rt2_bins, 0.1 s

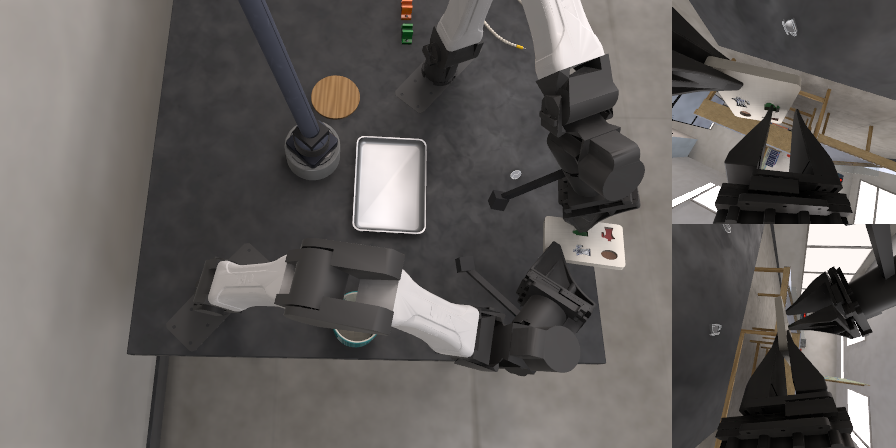R 422 94 116, 0 99 -14, -23 14 96, 8. L 426 163 121, 65 17 -74, -49 84 -24, 28. Camera 317 -287 927, -20 22 -95, 74 67 0

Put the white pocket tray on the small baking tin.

0 128 128 128 128 128 128 244 129 128 128 128 127 128 206
